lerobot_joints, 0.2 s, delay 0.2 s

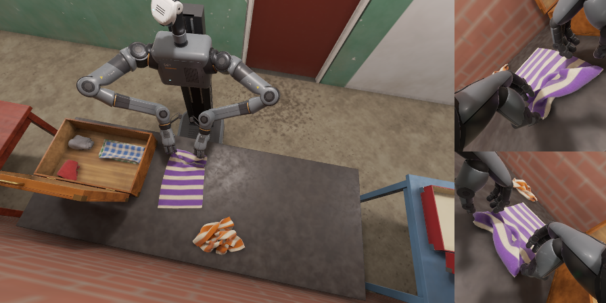R joints 76 61 -110 137 11 -66 106, 441 -43 844, 9 1 -100, 96 26 9, 36, tips 17 21 123, 26 73 125, 6 73 125, -15 73 121. L joints 56 73 -95 139 7 -63 95, 446 113 836, 9 0 -100, -98 19 -9, 36, tips 17 -20 124, 26 -73 125, 6 -73 125, -15 -73 121. Torso joints 619. Base. Camera 930 286 1999, -39 -1 -92, -9 100 3
{"right_j1.pos": 76.0, "right_j2.pos": 60.7, "right_j3.pos": -109.9, "right_j4.pos": 136.6, "right_j5.pos": 11.0, "right_j6.pos": -65.6, "right_j7.pos": 106.0, "right_grip.pos": 37, "right_thumb_x.pos": 16.9, "right_thumb_y.pos": 20.6, "right_thumb_z.pos": 123.3, "right_index_x.pos": 25.9, "right_index_y.pos": 72.9, "right_index_z.pos": 124.5, "right_middle_x.pos": 5.6, "right_middle_y.pos": 73.1, "right_middle_z.pos": 124.7, "right_ring_x.pos": -14.9, "right_ring_y.pos": 73.1, "right_ring_z.pos": 120.8, "left_j1.pos": 56.0, "left_j2.pos": 73.2, "left_j3.pos": -95.2, "left_j4.pos": 138.8, "left_j5.pos": 6.9, "left_j6.pos": -63.4, "left_j7.pos": 95.1, "left_grip.pos": 38, "left_thumb_x.pos": 17.0, "left_thumb_y.pos": -20.2, "left_thumb_z.pos": 123.5, "left_index_x.pos": 25.9, "left_index_y.pos": -72.8, "left_index_z.pos": 125.0, "left_middle_x.pos": 5.6, "left_middle_y.pos": -73.4, "left_middle_z.pos": 124.6, "left_ring_x.pos": -14.9, "left_ring_y.pos": -73.2, "left_ring_z.pos": 120.8, "t1.pos": 618.5, "forward.pos": 0.0, "left.pos": 0.0, "turn_left.pos": 0.0}

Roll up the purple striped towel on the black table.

{"right_j1.pos": 73.0, "right_j2.pos": 59.1, "right_j3.pos": -110.8, "right_j4.pos": 134.8, "right_j5.pos": 5.6, "right_j6.pos": -65.9, "right_j7.pos": 107.7, "right_grip.pos": 39, "right_thumb_x.pos": 16.9, "right_thumb_y.pos": 19.6, "right_thumb_z.pos": 123.4, "right_index_x.pos": 26.3, "right_index_y.pos": 73.5, "right_index_z.pos": 124.6, "right_middle_x.pos": 5.6, "right_middle_y.pos": 74.1, "right_middle_z.pos": 124.7, "right_ring_x.pos": -15.4, "right_ring_y.pos": 73.7, "right_ring_z.pos": 120.7, "left_j1.pos": 53.2, "left_j2.pos": 73.0, "left_j3.pos": -95.8, "left_j4.pos": 137.1, "left_j5.pos": 0.9, "left_j6.pos": -61.6, "left_j7.pos": 96.9, "left_grip.pos": 42, "left_thumb_x.pos": 17.0, "left_thumb_y.pos": -18.2, "left_thumb_z.pos": 123.5, "left_index_x.pos": 25.9, "left_index_y.pos": -74.9, "left_index_z.pos": 125.0, "left_middle_x.pos": 5.6, "left_middle_y.pos": -75.4, "left_middle_z.pos": 124.6, "left_ring_x.pos": -14.9, "left_ring_y.pos": -75.2, "left_ring_z.pos": 120.8, "t1.pos": 618.4, "forward.pos": 0.0, "left.pos": 0.0, "turn_left.pos": 0.0}
